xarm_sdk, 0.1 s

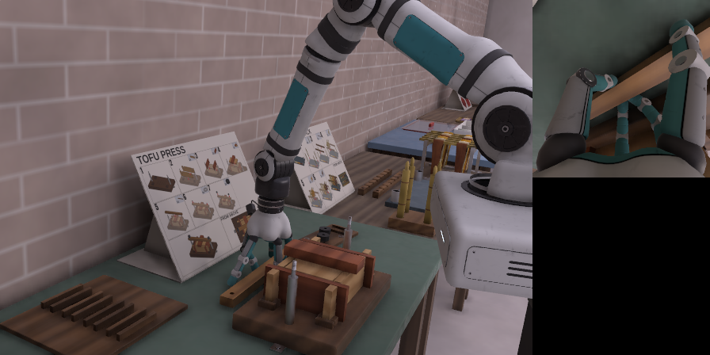R 487 -274 17, 0 0 -100, -96 26 0, 27, tips 0 -23 145, 94 -31 143, 9 18 144, -10 18 144, -98 -32 141. Base. Camera 272 896 563, 19 -95 -26, -98 -21 7
arm.set_servo_cartesian([486.6, -274.2, 17.1, -179.9, 0.1, -105.2])
arm.set_gripper_position(144)
arm.move_thumb(0.0, -23.3, 145.2)
arm.move_index(94.3, -30.7, 142.6)
arm.move_middle(9.4, 18.0, 144.2)
arm.move_ring(-9.5, 18.2, 144.3)
arm.move_little(-98.3, -32.3, 141.0)
base.move(0.0, 0.0, 0.0)

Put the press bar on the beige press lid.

arm.set_servo_cartesian([486.5, -274.2, 17.8, -180.0, 0.1, -105.2])
arm.set_gripper_position(64)
arm.move_thumb(0.0, 5.3, 126.2)
arm.move_index(89.3, -28.7, 144.6)
arm.move_middle(5.2, -4.9, 132.2)
arm.move_ring(-5.1, -4.3, 132.3)
arm.move_little(-99.6, -32.9, 140.5)
base.move(0.1, 0.2, 0.0)
